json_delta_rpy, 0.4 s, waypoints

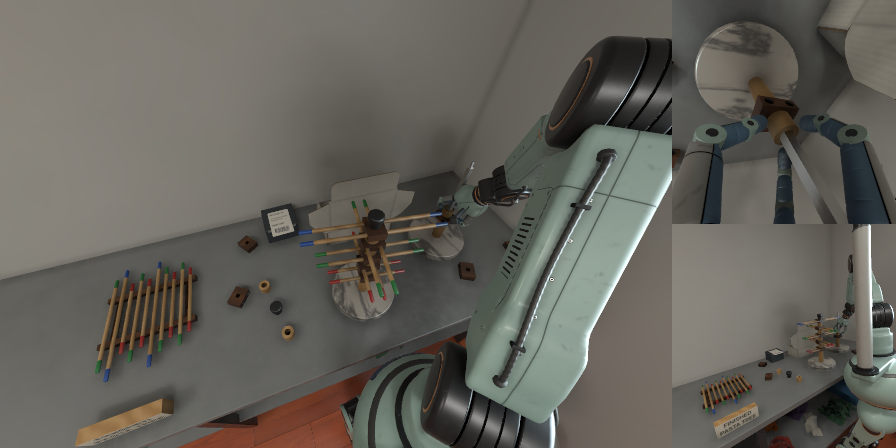R 414 -377 171, 49 -8 -87, 86 -10 50, 43, tips 0 -30 147, 25 14 146, -25 16 147. Base. Head -22 50. Camera 40 181 766, 59 -24 -77, -38 -93 0

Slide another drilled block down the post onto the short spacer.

{"arm": {"position": {"x": -47.0, "y": 3.9, "z": 23.8}, "rotation": {"roll": 1.1, "pitch": 1.6, "yaw": -1.5}, "grip": 0.44, "thumb": {"thumb_x": 0.0, "thumb_y": -9.1, "thumb_z": 0.2}, "index": {"index_x": 9.1, "index_y": 5.5, "index_z": 1.0}, "middle": {"middle_x": -8.6, "middle_y": 4.1, "middle_z": 0.0}}, "base": {"forward": -0.1, "left": 0.1, "turn_left": 0.0}}
